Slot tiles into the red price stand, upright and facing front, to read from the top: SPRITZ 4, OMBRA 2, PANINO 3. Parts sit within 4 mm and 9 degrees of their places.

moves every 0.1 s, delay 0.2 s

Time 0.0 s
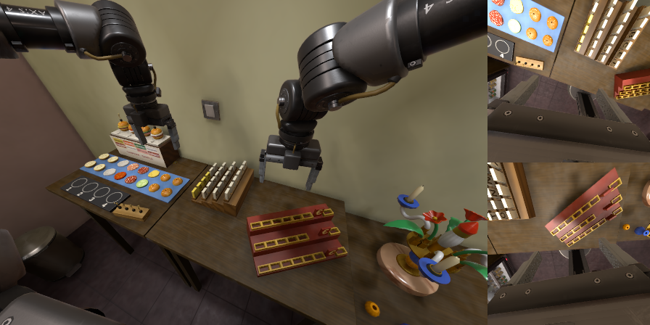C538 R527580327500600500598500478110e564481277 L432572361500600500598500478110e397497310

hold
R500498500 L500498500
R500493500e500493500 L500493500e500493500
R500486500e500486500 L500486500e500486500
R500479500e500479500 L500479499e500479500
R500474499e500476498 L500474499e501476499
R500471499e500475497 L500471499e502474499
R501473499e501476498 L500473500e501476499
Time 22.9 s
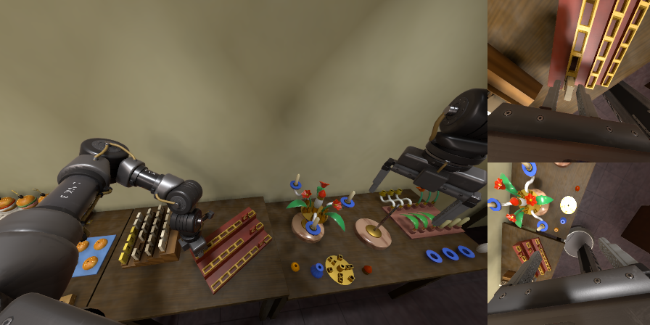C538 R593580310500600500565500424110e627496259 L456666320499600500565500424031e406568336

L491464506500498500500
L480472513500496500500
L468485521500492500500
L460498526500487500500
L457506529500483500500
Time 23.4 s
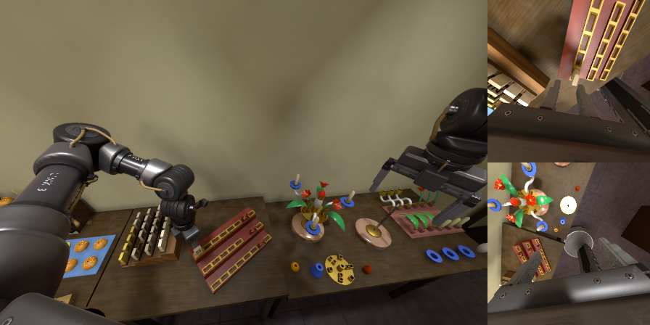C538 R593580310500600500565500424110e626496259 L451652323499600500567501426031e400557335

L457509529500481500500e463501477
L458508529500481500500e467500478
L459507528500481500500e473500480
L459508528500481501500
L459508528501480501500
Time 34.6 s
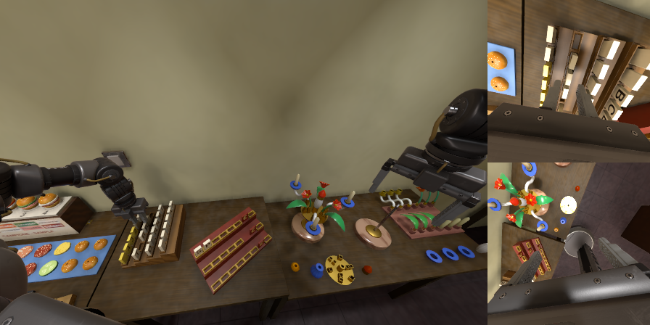C538 R593581310500600500565500424110e627496259 L386665350500600500599500515031e362561305

L500530500501500501500
L501530501
L500523500
L500515500
hold
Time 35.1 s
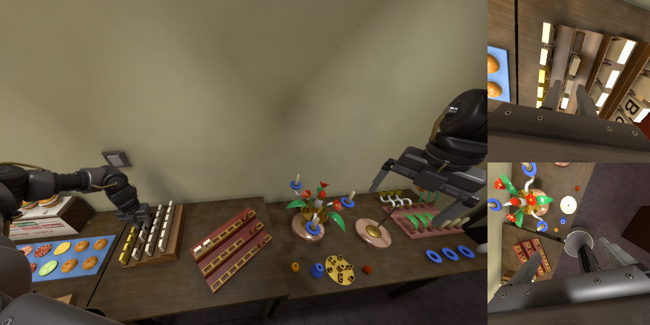C538 R593581310500600500565500424110e627496259 L386674350499600500599501515031e365566307

hold
hold
hold
L500500500500500500469
hold
hold
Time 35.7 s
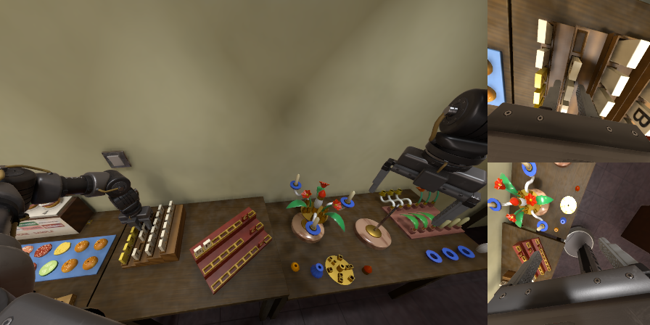C538 R593581310500600500565500424110e627496259 L386678350499600500599501515031e366568309

hold
hold
hold
L500499500e501496502
L500492500
L501482500
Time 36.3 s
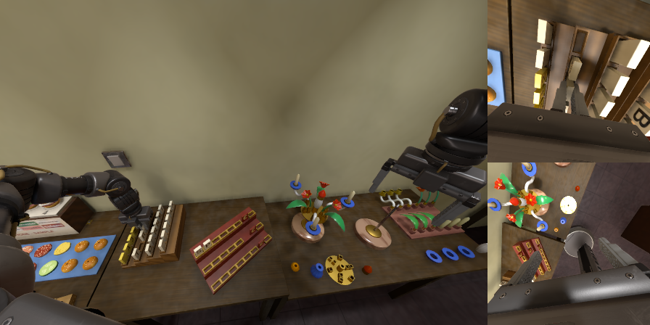C538 R593581310500600500565500424110e627496259 L386678350499600500599501515010e366568309

L500466499
L501454499
L508452498500501500500
L518458496499502500500
L533471493499507500500
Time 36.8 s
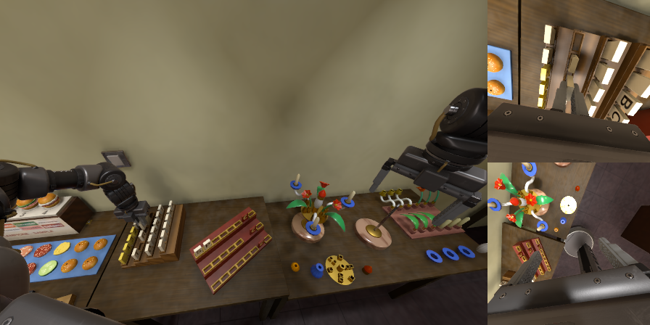C538 R593580310500600500565500424110e627496259 L386667350499600501599500515010e363562305

L546482491499512500500e510491514
L553492489499517500500e517493521
L553495489499519500500e520495524
L552496489500521500500e521498524
L550497489500520499500e524498524
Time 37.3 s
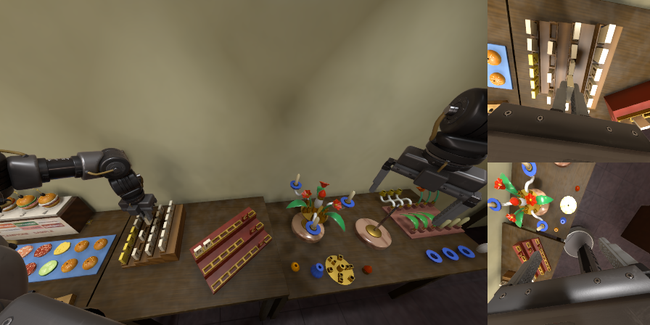C538 R593580310500600500565500424110e627496259 L399654347499600501600500504010e365556308

L550497489500520499500
L551497489499520499500
L551497489499521500500
L551497489500521500500
L551497489500520500500e541498527
